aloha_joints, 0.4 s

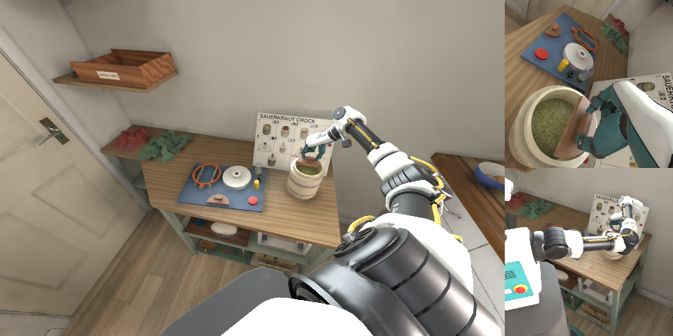R joints 13 68 73 97 -76 -61, 409 -575 999, 2 -1 -100, 73 68 0, 21, tips 15 22 124, 15 71 125, 6 45 63, -10 43 56, -22 41 51. Torso joints 431. Base. Head -32 46. Camera 60 -50 1535, 59 -36 -72, -53 -85 0
[0.220, 1.192, 1.276, 1.694, -1.321, -1.071, 0.22, 0.015, 0.022, 0.124, 0.015, 0.071, 0.125, 0.006, 0.045, 0.063, -0.010, 0.043, 0.056, -0.022, 0.041, 0.051, 0.431, 0.000, 0.000, 0.000, -0.557, 0.804]

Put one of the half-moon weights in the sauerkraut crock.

[0.240, 1.108, 1.207, 1.625, -1.313, -1.135, 0.06, 0.016, 0.040, 0.120, 0.017, 0.053, 0.121, 0.006, 0.045, 0.063, -0.010, 0.044, 0.056, -0.021, 0.041, 0.052, 0.431, 0.000, 0.000, 0.000, -0.556, 0.804]
